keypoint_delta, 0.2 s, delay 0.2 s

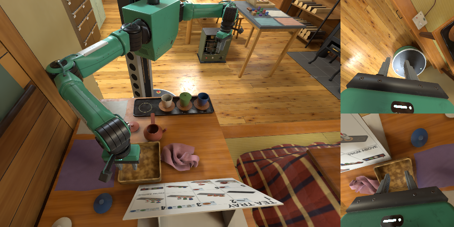R -144 566 220, 1 100 -4, -100 1 0, 43. L 348 506 1005, 0 100 0, -71 0 -70, 40. Base. Camera 725, 2 76 65, 100 -2 0

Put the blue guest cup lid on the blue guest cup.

R444528457493501488503501500 L500500500 B500500500
